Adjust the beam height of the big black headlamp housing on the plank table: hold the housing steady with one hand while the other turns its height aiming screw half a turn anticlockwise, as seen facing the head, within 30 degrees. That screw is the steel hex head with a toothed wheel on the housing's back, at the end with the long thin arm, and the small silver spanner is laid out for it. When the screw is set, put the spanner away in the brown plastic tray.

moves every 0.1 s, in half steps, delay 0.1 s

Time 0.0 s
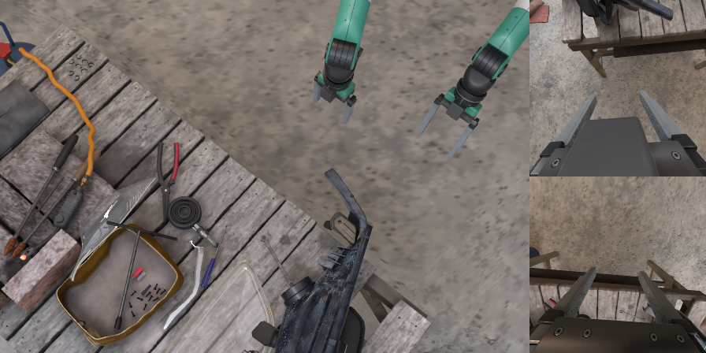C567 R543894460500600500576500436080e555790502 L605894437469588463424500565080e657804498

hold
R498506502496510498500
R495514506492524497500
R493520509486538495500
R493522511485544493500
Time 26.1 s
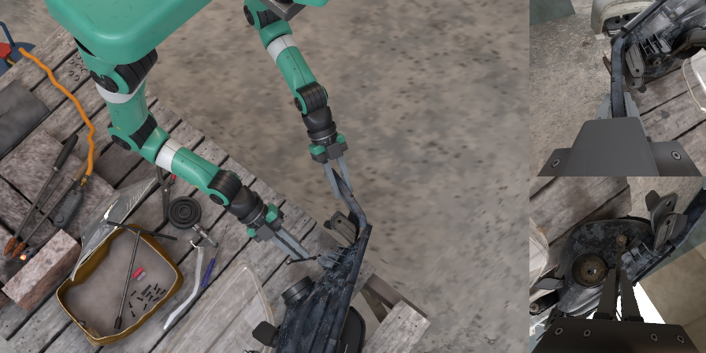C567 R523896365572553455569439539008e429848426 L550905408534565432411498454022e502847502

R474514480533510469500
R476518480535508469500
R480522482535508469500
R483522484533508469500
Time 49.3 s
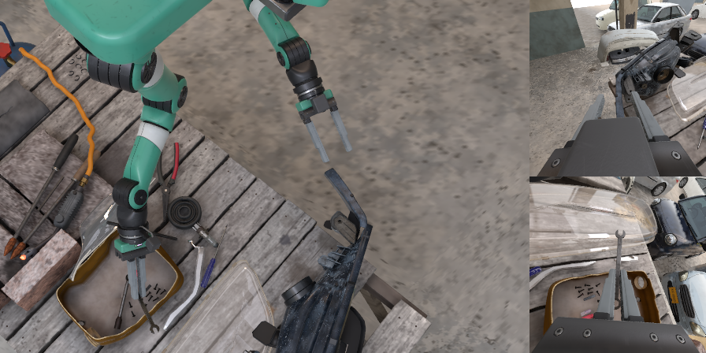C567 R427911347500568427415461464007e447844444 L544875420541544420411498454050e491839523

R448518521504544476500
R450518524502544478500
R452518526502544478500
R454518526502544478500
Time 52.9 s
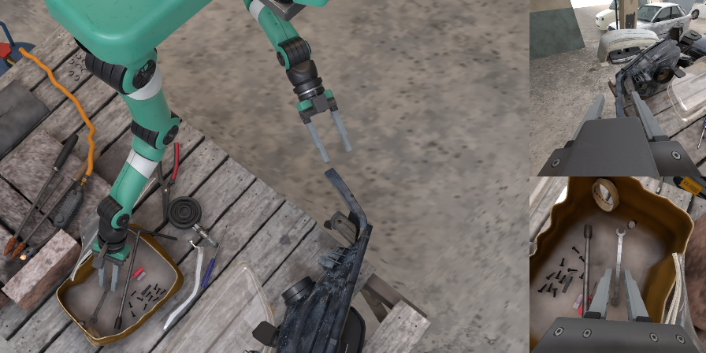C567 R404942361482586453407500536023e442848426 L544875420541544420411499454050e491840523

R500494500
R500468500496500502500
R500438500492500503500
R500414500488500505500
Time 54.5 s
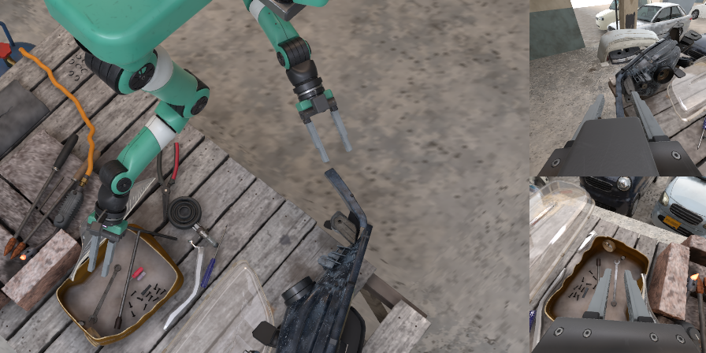C567 R404910361474572435407500537023e458842442 L544875420541544420411498454050e491839523

hold
hold
hold
hold
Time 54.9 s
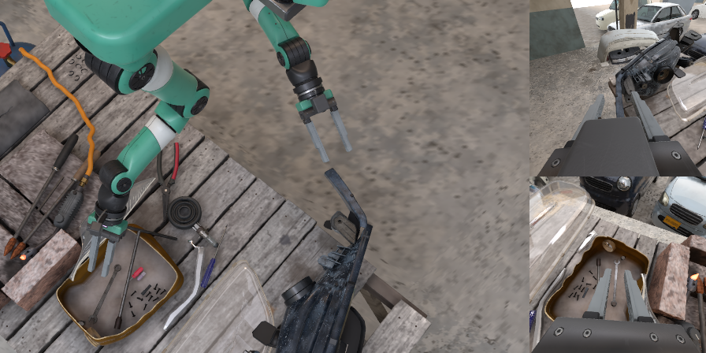C567 R404910361474572435407500537023e458842442 L544875420541544420411498454050e491839523

hold
hold
hold
hold
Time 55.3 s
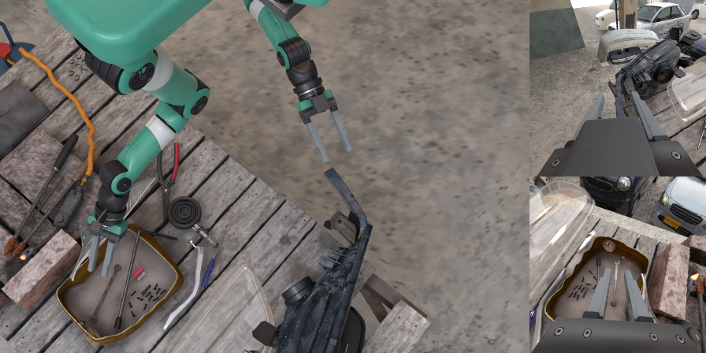C567 R404910361474572435407500537023e458842442 L544875420541544420411498454050e491839523

hold
hold
hold
hold
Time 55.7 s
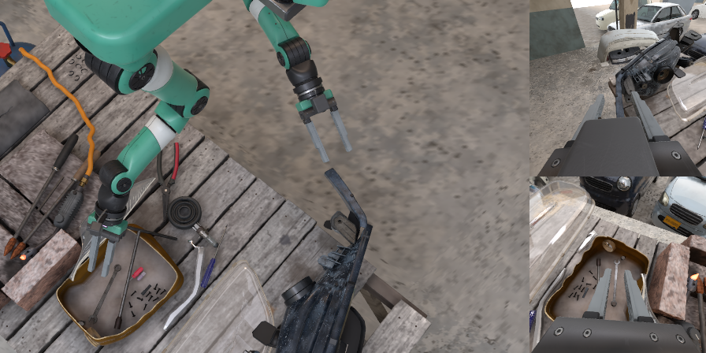C567 R404910361474572435407500537023e458842442 L544875420541544420411498454050e491839523

done
